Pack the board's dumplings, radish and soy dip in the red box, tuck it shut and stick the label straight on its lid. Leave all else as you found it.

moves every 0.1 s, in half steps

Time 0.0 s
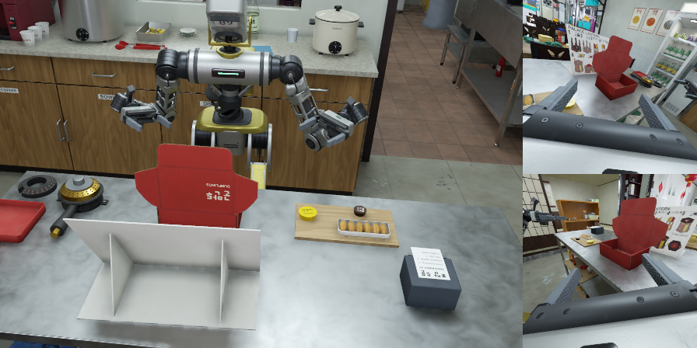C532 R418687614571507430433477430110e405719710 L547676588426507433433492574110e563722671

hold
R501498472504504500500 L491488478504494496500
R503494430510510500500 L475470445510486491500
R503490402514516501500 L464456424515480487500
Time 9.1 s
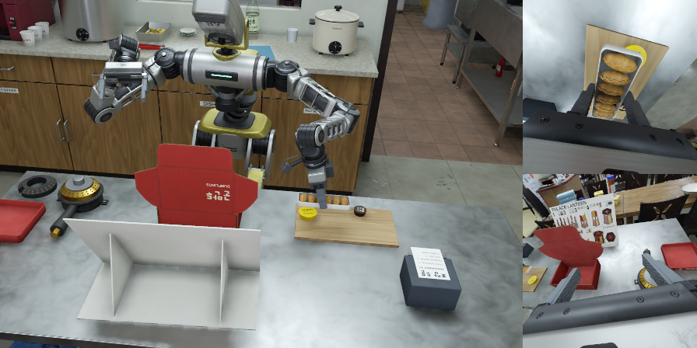C532 R403648579510547412401500489110e363684640 L553702535526597498508500600051e571664598

L391488525e471466477
L391488523e461466472
L391488523e457458472
Re500498500 L391492521e449456471
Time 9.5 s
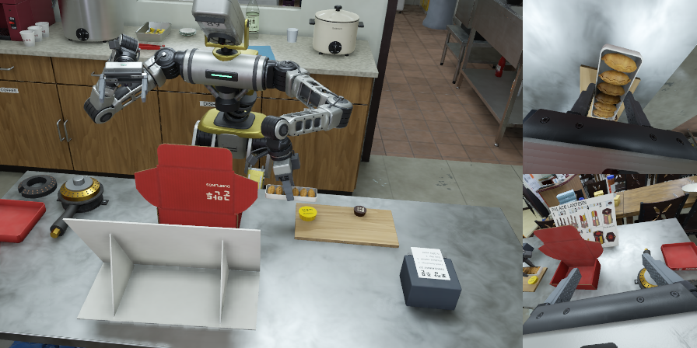C532 R403648579510547412401500489110e363684640 L526700541526597498508500600051e563656592

L389494519e437456471
L389498517e429462472
L391500513e423466476
L389502511e413480478
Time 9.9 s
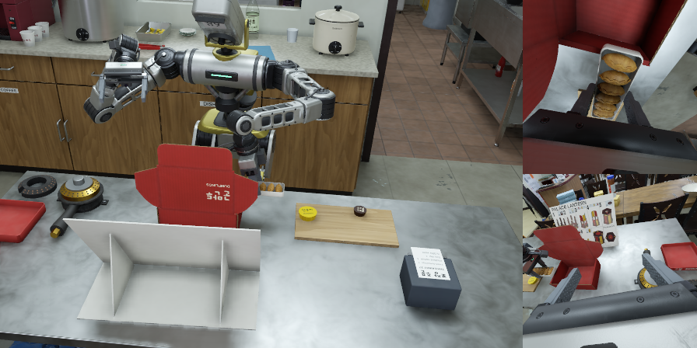C532 R403648579510547412401500489110e363684641 L505699545526597498508500600051e548648586

L389502509e407490481
L389506509e405502487
L389506509
L389506509
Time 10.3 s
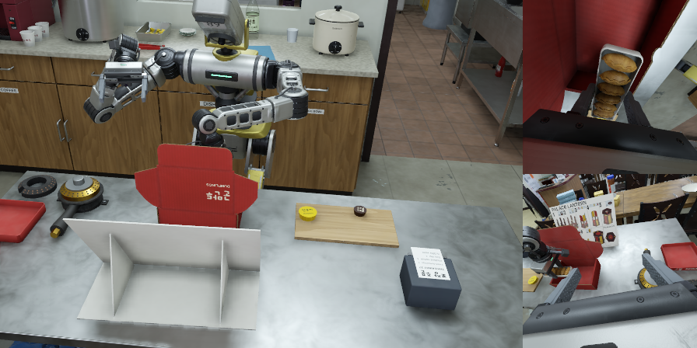C532 R403647579510547412401500489110e363684640 L481700547526597499508499600051e527647583

L397506509
L436502505
L478500501
hold
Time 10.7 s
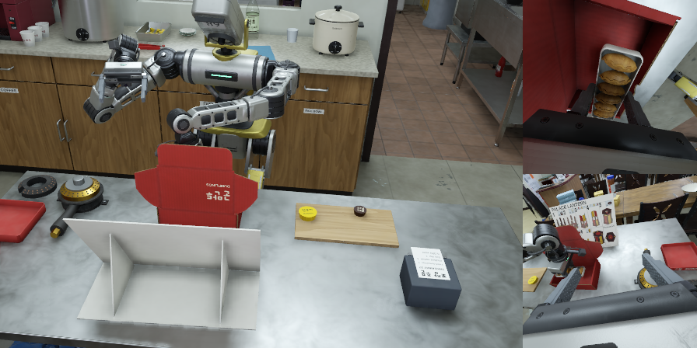C532 R403648579510547412401500489110e363684641 L464701548526597499508499600051e512648585

hold
hold
L504532498500502500500
L506566496500504500500
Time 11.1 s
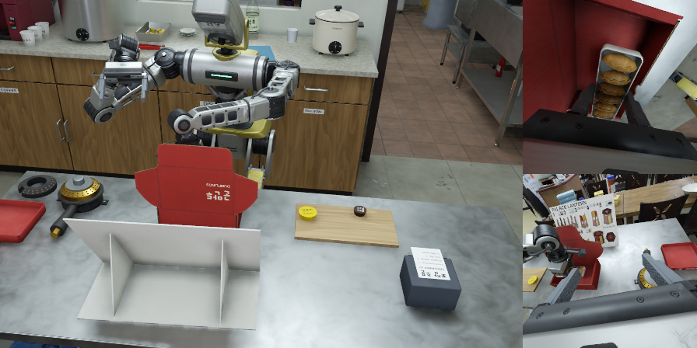C532 R403647579510547412401500489110e363684641 L464703548526597498508500600051e513649585

L504578496
L500570498
L500556500
L500544502
